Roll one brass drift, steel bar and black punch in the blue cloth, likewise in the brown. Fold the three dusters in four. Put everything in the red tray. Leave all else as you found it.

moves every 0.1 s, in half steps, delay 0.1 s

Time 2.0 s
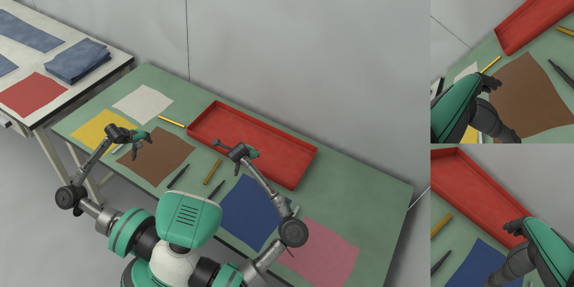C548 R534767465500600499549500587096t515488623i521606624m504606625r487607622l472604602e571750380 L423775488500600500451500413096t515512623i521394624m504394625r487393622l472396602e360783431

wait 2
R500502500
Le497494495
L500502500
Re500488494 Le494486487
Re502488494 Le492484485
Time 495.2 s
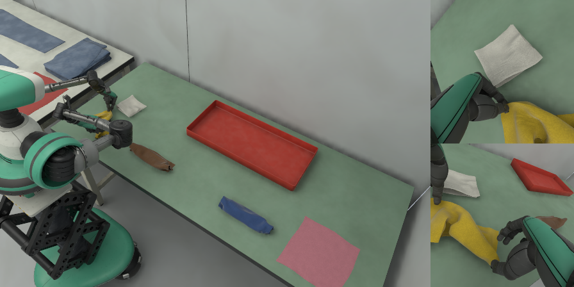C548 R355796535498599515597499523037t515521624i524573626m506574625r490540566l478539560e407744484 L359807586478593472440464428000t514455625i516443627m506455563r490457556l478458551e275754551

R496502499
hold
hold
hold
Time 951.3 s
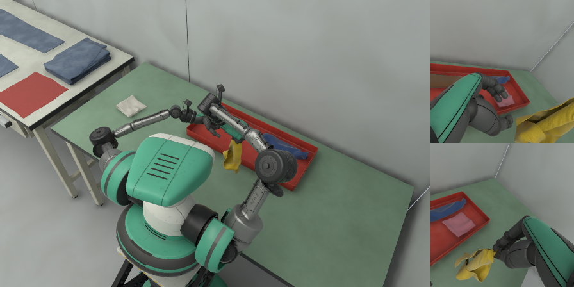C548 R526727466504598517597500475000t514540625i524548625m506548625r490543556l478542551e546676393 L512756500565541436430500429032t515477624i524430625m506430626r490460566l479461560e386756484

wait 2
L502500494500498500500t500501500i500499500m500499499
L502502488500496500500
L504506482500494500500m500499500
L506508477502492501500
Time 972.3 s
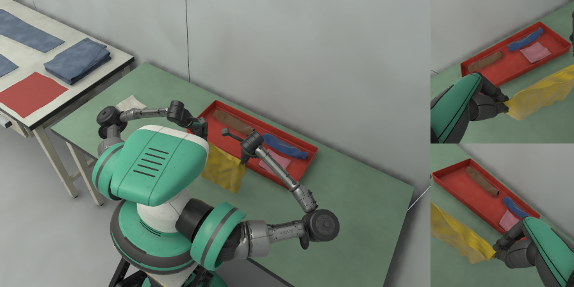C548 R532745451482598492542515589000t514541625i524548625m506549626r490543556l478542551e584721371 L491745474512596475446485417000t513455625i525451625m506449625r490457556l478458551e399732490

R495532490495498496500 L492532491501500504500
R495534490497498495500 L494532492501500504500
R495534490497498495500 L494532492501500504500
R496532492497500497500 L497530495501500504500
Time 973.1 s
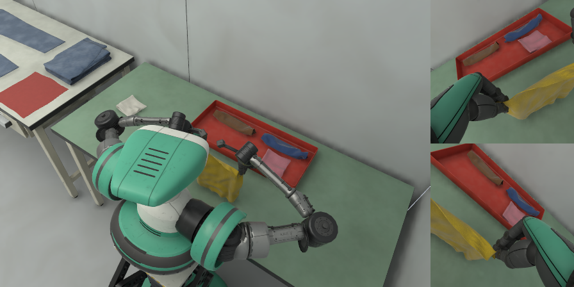C548 R531759448487598487542518589000t514541625i524548625m506549626r490543556l478542551e584725370 L490757472506597476446483418000t513455625i525451625m506449625r490457556l478458551e396736488

R513528517 L509524522
R516524522 L513518525
R515518524 L513514523501498498500
R514512526e500500506 L514510526
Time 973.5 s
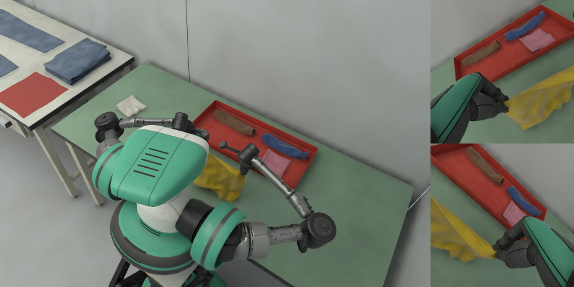C548 R534764452487598487542518589000t514541625i524548625m506549626r490543556l478542551e584728370 L492762477506597476446483418000t513455625i525451625m506449625r490457556l478458551e396738487

R514510528503500499500 L516508527503500499500
R516508529 L518506529
R516508529503500499500 L516508529503500499500
R518510529 L514510526
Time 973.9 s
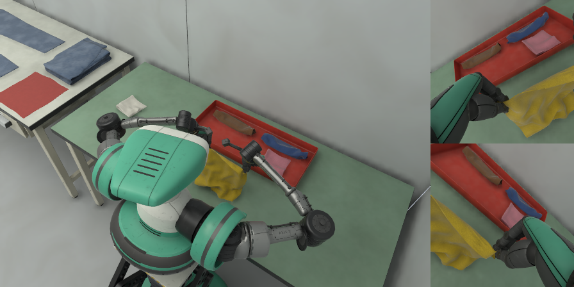C548 R537766457487598487543517589000t514541625i524548625m506549626r490543556l478542551e583728372 L495764483507597477446484418000t513455625i525451625m506449625r490457556l478458551e397739488

R516512527 L514512526
R515514524503500499500 L513514525503500499500
R513516523 L513518523
R513520523 L514520522
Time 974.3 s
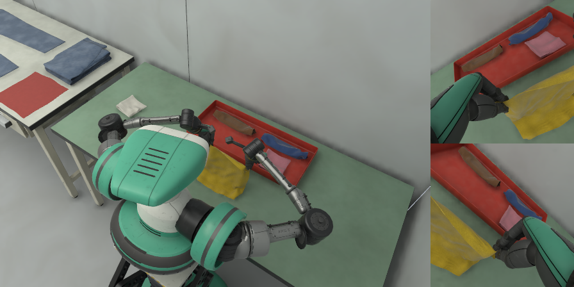C548 R540769463488599489543515589000t514541625i524548625m506549626r490543556l478542551e582729374 L498767488507597478446485417000t513455625i525451625m506449625r490457556l478458551e399740488

R513520523 L513520523503500499500
R513520525503498499500 L513520523
R513520523 L511520523
R511520523 L512520521
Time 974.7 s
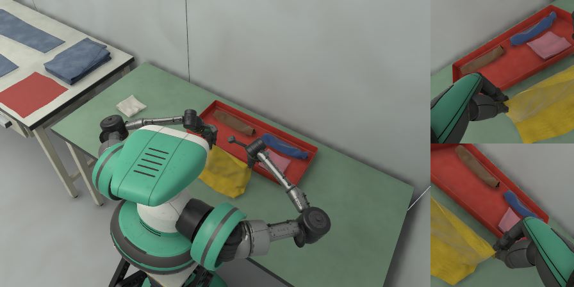C548 R543773468489599489542514590000t514541625i524548625m506549626r490543556l478542551e582731377 L501771493508597479445486417000t513455625i525451625m506449625r490457556l478458551e400742487

R513520523 L512518521
R513522523 L514520522
R514522522 L513520523
R512522521e496502511 L512522521
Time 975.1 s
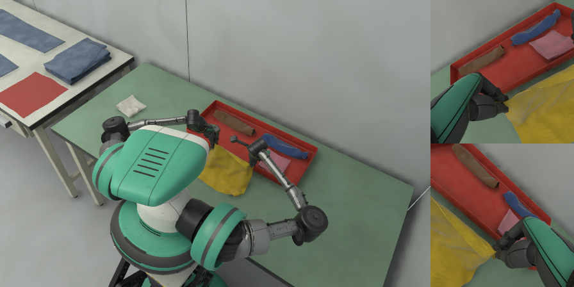C548 R546778473489599490542514590000t514541625i524548625m506549626r490543556l478542551e581733379 L503776497508597479445486417000t513455625i525451625m506449625r490457556l478458551e402743487

R512522521 L510520520
R512520521503500499500 L510520520503500499500
R511520518 L511520518
R509518516503500499500 L509518516503498499500
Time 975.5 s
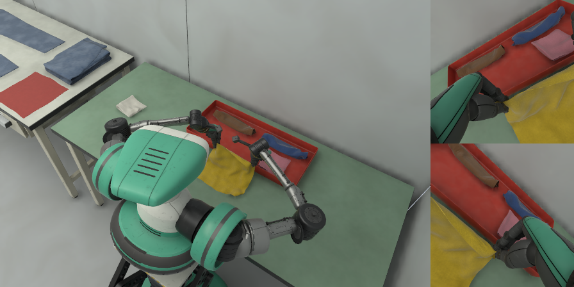C548 R548782477489599490542514590000t514541625i524548625m506549626r490543556l478542551e580734381 L506780502508598480445487417000t513455625i525451625m506449625r490457556l478458551e404745487

R508516515503500499500 L508516515503498499500
R508514513 L508514513503500499500
R506514513503500499500 L507512511503500499500
R505512510503500499500 L505510510503500499500
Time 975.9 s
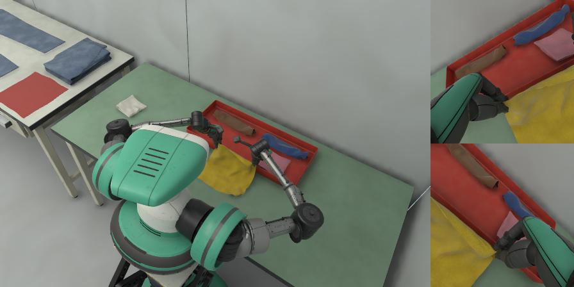C548 R550786480490599491542512590000t514541625i524548625m506549626r490543556l478542551e579736383 L507783505509598481445489417000t513455625i525451625m506449625r490457556l478458551e405746487

R504510508503500499500 L504508508
R504506506 L504508506
R503506505 L503506505501500498500
hold
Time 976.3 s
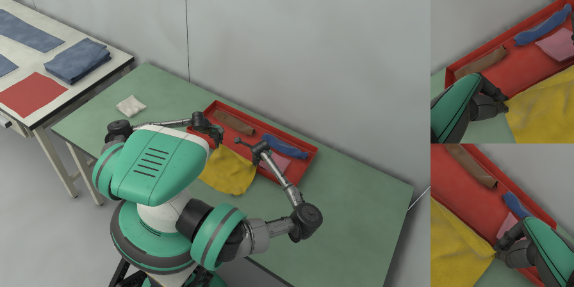C548 R551788482490599493542511590000t514541625i524548625m506549626r490543556l478542551e578737383 L508785506509598482445490417000t513455625i525451625m506449625r490457556l478458551e405747487

hold
hold
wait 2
R497498503 L497498503
R494496506 L494496506
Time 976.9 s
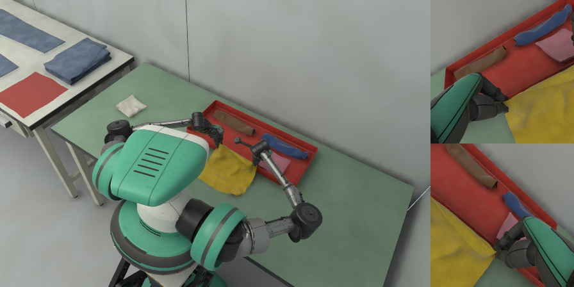C548 R551788482490599493542511590000t514541625i524548625m506549626r490543556l478542551e578737384 L508785507510598482445490417000t513455625i525451625m506449625r490457556l478458551e405747487

R486492510 L486494510
R482492515 L480494514
R480492516 L480494516
R480494516 L479494518
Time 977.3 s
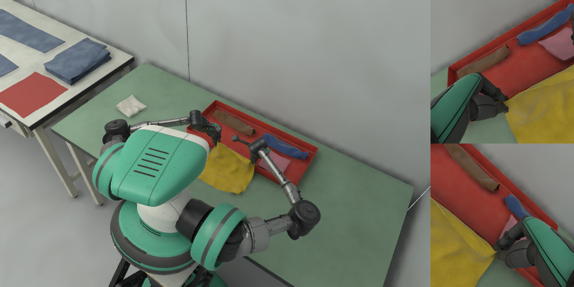C548 R548787485490599493542511590000t514541625i524548625m506549626r490543556l478542551e577737386 L505785509510598482445490417000t513455625i525451625m506449625r490457556l478458551e403747487

R478494516 L480496516
R478496516 L478498516
R478498516 L478498516
R478500516 L478498516
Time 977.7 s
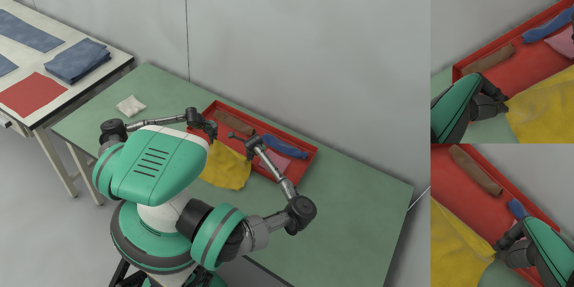C548 R544786488490599493542511590000t514541625i524548625m506549626r490543556l478542551e575737390 L501784512510598482445490417000t513455625i525451625m506449625r490457556l478458551e399745486

R477500518e489494521 L479500518
R479500518 L480500516
R480498516 L478502516
R478500514 L478502514
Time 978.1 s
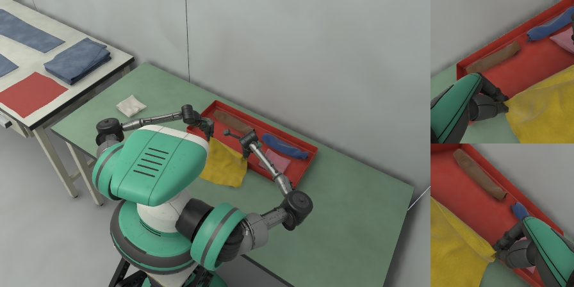C548 R539786492490599493542511590000t514541625i524548625m506549626r490543556l478542551e573737395 L497784516510598482445490417000t513455625i525451625m506449625r490457556l478458551e396744485

R483498513 L483500513
R489498509 L489500509
R494498504 L494500504
R497500501
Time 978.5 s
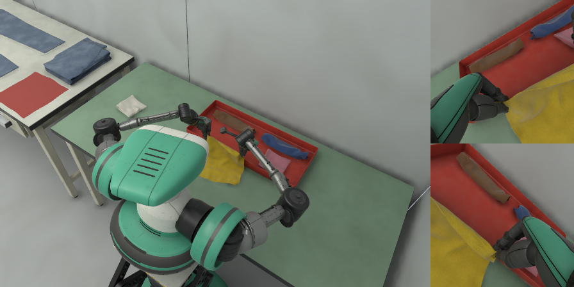C548 R536786494490599493542511590000t514541625i524548625m506549626r490543556l478542551e570737398 L494784518510598482445490417000t513455625i525451625m506449625r490457556l478458551e393743484

hold
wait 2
R501498498 L497498495502498501500
R499496496503498499500 L496496488503498499500
R498492493505496497500 L494494481505496497500
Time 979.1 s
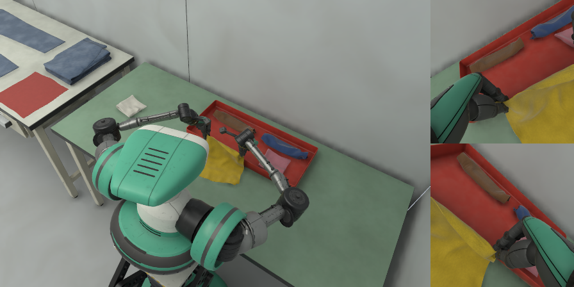C548 R536786494490599493542511590000t514541625i524548625m506549626r490543556l478542551e570737398 L493784518510598482446490417000t513455625i525451625m506449625r490457556l478458551e393743484

R497492490506494496500 L491492476505494497500
R498492487508494496500 L489494469508494496500
R497494484508492496500 L486496466510492497500
R498498480508492496500 L488500462510492497500
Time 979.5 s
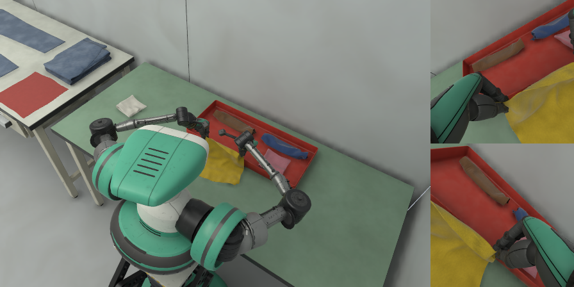C548 R536785492493600497540506592000t514541625i524548625m506549626r490543556l478542551e572737396 L492783514513598486448495414000t514455625i525451625m506449625r490457556l478458551e389742483

R497500478510492495500 L488502462508492496500
R496506475510492497500 L488508462508494494500
R494510473510492497500 L488512462508494494500
R493512470510492497500 L488516462508494496500
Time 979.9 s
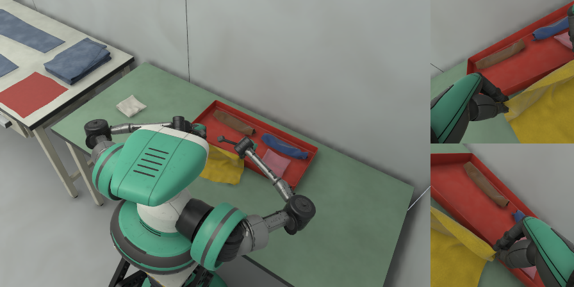C548 R535785488496600503535499594000t514541625i524548625m506549626r490543556l478542551e575738390 L489784507516598493453502412000t514455625i525451625m506449625r490457556l478458551e384741480

R496514469510492497500 L489518465508494496500
R495518471508494496500 L490522467510496497500e488500492
R493522472508496496500 L490526467508496496500
R490526473507496498500 L491526471508496496500
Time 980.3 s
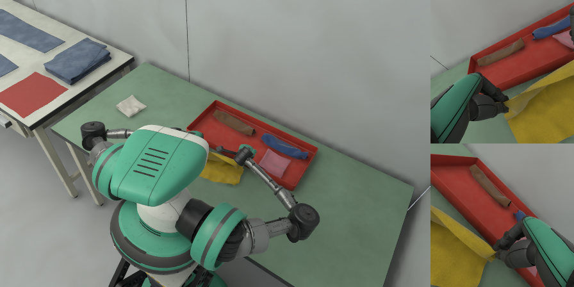C548 R534788483498600509530492595000t514541625i524548625m506549626r490543556l478542551e577740384 L487788499520598500456509410000t514455625i525451625m506449625r490457556l478458551e381742478

R493530472507496498500e508510471 L491530471508496496500
R494532475509496499500e505510472 L491532476507496498500
R495532477509496499500 L493532477507496498500
R494532479507498498500 L494532479507498498500
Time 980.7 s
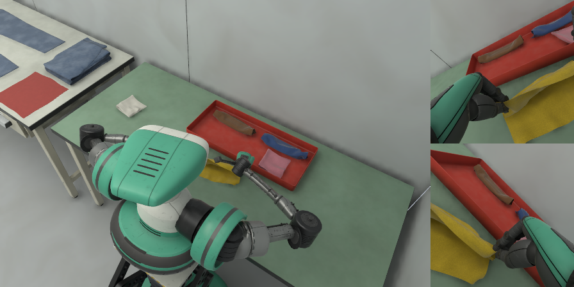C548 R532794477499599515527486595000t514541625i524548625m506549626r490543556l478542551e578743378 L485793494522597506459515410000t514455625i525451625m506449625r490457556l478458551e379744476

R496534482505498497500 L494534481
R495534484505498497500 L493536483504498499500
R495536484507498498500 L494536485504498499500
R496532486 L496532486504498499500
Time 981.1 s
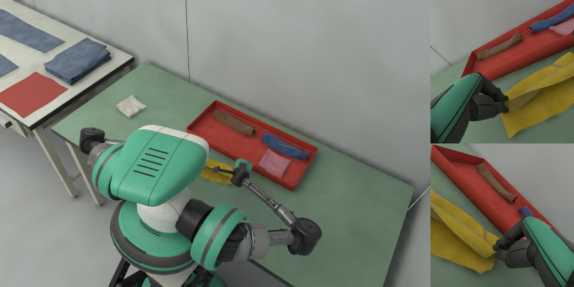C548 R531800474500598519525482595000t514541625i524548625m506549626r490543556l478542551e578746374 L484800490523597510460518410000t514455625i525451625m506449625r490457556l478458551e379747474

R497526490504500499500 L497526490504498499500
R500520494503500499500 L498522493
R497516495503500499500 L499516497
hold
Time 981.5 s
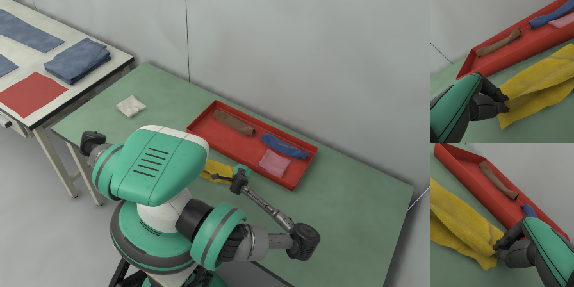C548 R531806472500598522525478594000t514541625i524548625m506549626r490543556l478542551e577749371 L484806488523597513461521410000t514455625i525451625m506449625r490457556l478458551e379750473

R500502500
L500500500
hold
R500500500
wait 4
Rt506535481i495485493m498484489r500500501l500500501 Lt506463480i494516492m499515490r500500501l500500501
Rt503516492i499502500m500498495r500499502 Lt503485493i498501498m500502496r500501502l501501503
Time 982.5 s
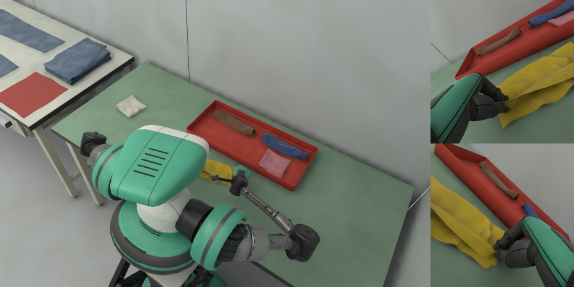C548 R531807471501597523525478594000t514541625i524548625m506549626r490543556l478542551e577750370 L484807488523597513461521410000t514455625i525451625m506449625r490457556l478458551e379750473

Rt502492499i500514501m500514500r500498505l501499504 Lt501513500i500487500m501487500r500501505l501502507
Rt501483501i500515500m500518500r500498508l501498505 Lt502520500i500482500m501483500r500502505l500501504
Rt500479502i499518499m500518501 Lt501525500i500482499m501484501l500501502
Rt499487501i500511499m500509500r500499505 Lt500514500i499490500m500492501r500500502l500500502
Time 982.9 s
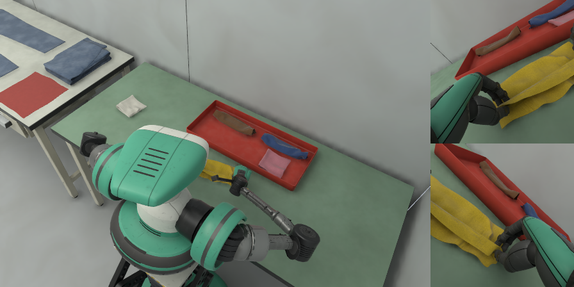C548 R531807471501597523525478594010t516535624i524559626m506562625r490541561l479541555e577750370 L484807488523597513461521410010t515463624i524439625m506437625r490458561l479460556e379750473

Rt500496500i500505500m500502500r500500502l500500502 Lt500505500i500498500m500499500r500500502
Rr500500501 Lr500500502
Rt500501500i500499500l500500502 L499500497i500501500r500500502l500500501
R499500497 Lr500500502
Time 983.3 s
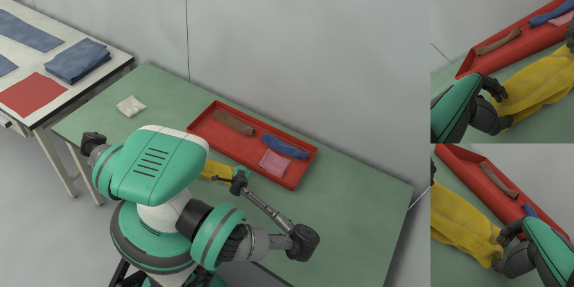C548 R531807471501597523525478594031t515524625i523570625m506570625r490540566l478540558e577750370 L484807488523597513461521410031t515476624i524431625m507430625r490459564l478460558e379750473

R500502494 L497502495
R499502491l500499501 L496502494t499500500r500501501l501501501
R499500491 L496502492t499501500
R499500491 L496500492
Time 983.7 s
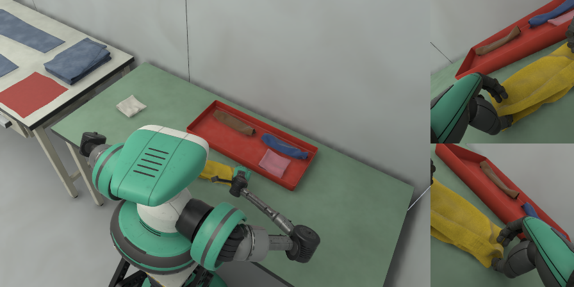C548 R530807470501597523525478594030t515525625i523569625m506570625r490540566l478539559e577750370 L483807487523597513461521410029t515475624i524431625m507431625r490460566l479461559e379750472

R499500491 L496500492
R499498491 L496500492
R499498491 L496498492
R500498494
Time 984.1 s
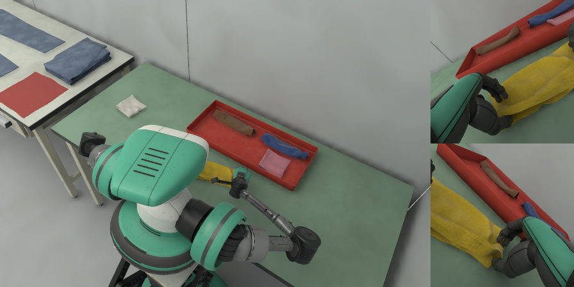C548 R530807468501597523525478594030t515525625i523569625m506570625r490540566l478539560e577750368 L482807485523597513461521410030t515475624i524431625m507431625r490460566l479461560e378750472

R499498496 L499498497
hold
R500498500
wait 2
R501490498498496499500t500496500i500504500m500504500e506486502 L497492501499502502500t500504500i500496500m500495500
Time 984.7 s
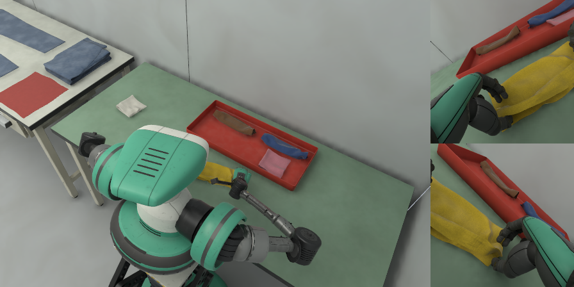C548 R530807468501597523525478594030t515525625i523569625m506570625r490540566l478539560e578750368 L482807485523597513461521410031t515476624i524431625m507431625r490460566l479461560e378750472

R503478499496494501500t500492500i500508500m500508500e509476503 L497482503497506501500t500508500i500492500m500492500
R503462497491492501500 L494468504496510501500
R502456494489490502500 L494460506493514502500
R504450495486486504500t500498500 L494454511490518505500
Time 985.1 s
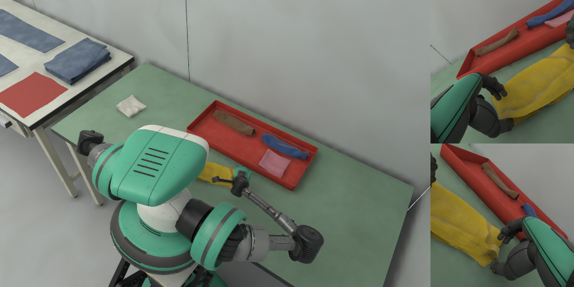C548 R531803467500598520521481596043t515518625i523576625m506576625r490540566l478539560e579746368 L481804485523597510458519411044t515482624i524424625m507424625r490460566l479461560e376747472

R501452496486482504500 L496452513488520504500
R499458497490476499500 L499458515490524505500
R495466496493472496500 L506466515494528504500
R492472497496470494500 L511470516498530506500
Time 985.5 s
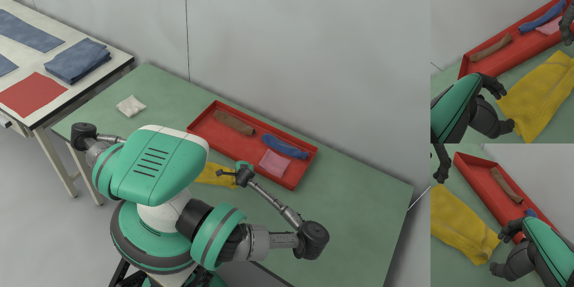C548 R531794466497599511509489599046t515516625i523577625m506578625r490540566l478539560e582739368 L480795488520598500445511417046t515484624i524423625m507423625r490460566l479461560e373737473

R489474501496470494500 L514474520501530504500
R487478502497470497500 L518476523501530504500
R485478501497470497500e502474511 L519478525501530504500
R482482502497470495500 L521480524501530504500
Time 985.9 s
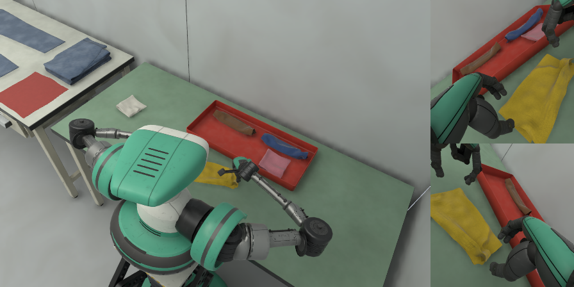C548 R529789466498600508488492599046t515516625i523577625m506578625r490540566l478539560e583734369 L483790491516599496429509430046t515484624i524423625m507423625r490460566l479461560e373734474

R482482504496470494500 L521480524501530504500
R482486504496470494500 L523482525500530506500
R480486504497470495500 L525484527502530507500
R480490504497470495500 L526488524503530505500e531506521
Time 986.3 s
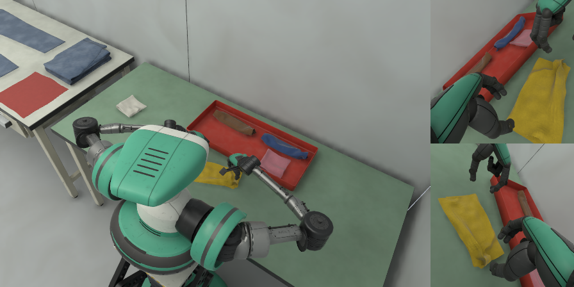C548 R525785467501600505467496594046t515516625i523577625m506578625r490540566l478539560e583730372 L487786496511599493416505447046t515484624i524423625m507423625r490460566l479461560e377735477

R479492506497470497500 L525490521501530504500
R479494506497470495500 L521490518501532504500
R479496506497470495500 L520494515501532504500
R479498506499470496500 L520496511503530503500
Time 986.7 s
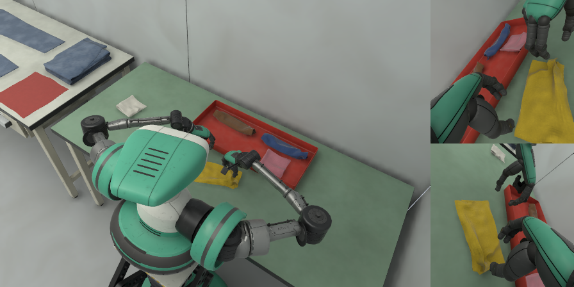C548 R521784468503600504448499585046t515516625i523577625m506578625r490540566l478539560e582729377 L492784501505600492406502466046t515484624i524423625m507423625r490460566l479461560e384737482

R478500507501470496500 L521498507506530502500
R477502507503472497500 L522500503506530502500
R474502508505470497500 L525500500506530500500
R474502508505470497500e492500525 L528502497506528500500
